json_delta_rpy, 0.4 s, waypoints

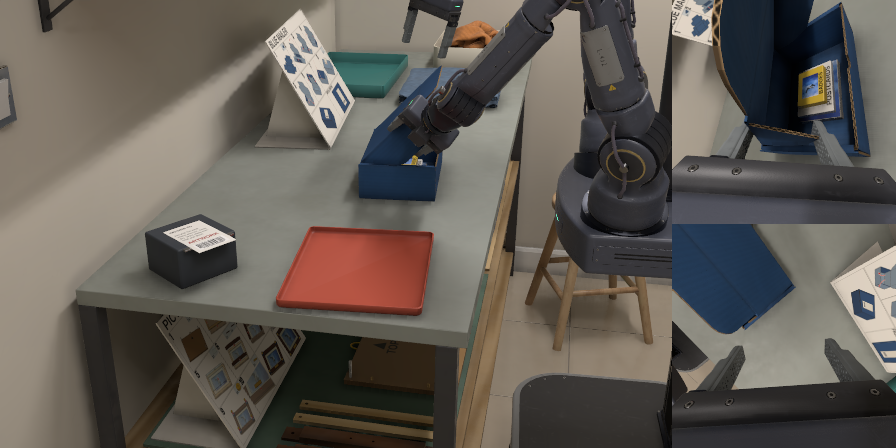R 485 -214 1098, 25 2 -97, 83 -53 20, 95. L 491 45 961, 52 -66 -54, -73 -2 -68, 67. Base. Camera 283 1783 1540, 19 -90 -40, -98 -19 -2

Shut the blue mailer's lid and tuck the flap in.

{"right": {"position": {"x": 21.6, "y": 97.1, "z": -5.4}, "rotation": {"roll": -2.2, "pitch": 9.2, "yaw": 21.0}}, "left": {"position": {"x": 0.4, "y": -0.3, "z": -0.8}, "rotation": {"roll": 0.0, "pitch": 0.1, "yaw": -0.1}, "grip": 0.58}, "base": {"forward": -0.2, "left": 0.0, "turn_left": 0.0}}
